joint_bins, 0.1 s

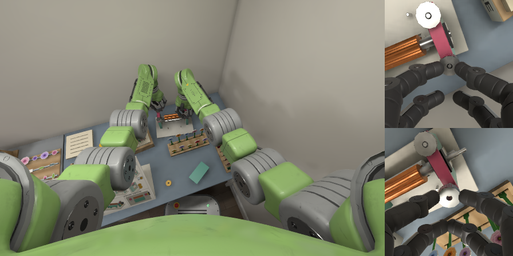R joints -24 37 26 20 152 102 -81, 583 41 143, -6 3 -100, -30 -96 -2, 18, tips 18 -16 146, 18 18 146, -18 4 145, -18 -7 145. L joints 0 39 15 30 149 100 45, 647 201 129, 0 0 -100, 23 97 0, 10, tips 19 13 146, 18 -13 146, -18 -12 146, -18 13 146. Torso joints 848. Base. Head 0 62. Camera 101 1 895, 47 0 -88, 0 -100 0

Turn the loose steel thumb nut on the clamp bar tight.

128 128 128 128 128 128 128 7 128 128 128 128 128 128 128 128 128 128 128 128 129 129 124 132 127 130 171 20 128 128 128 128 128 128 128 128 128 128 128 128 128 128 128 128 128 128
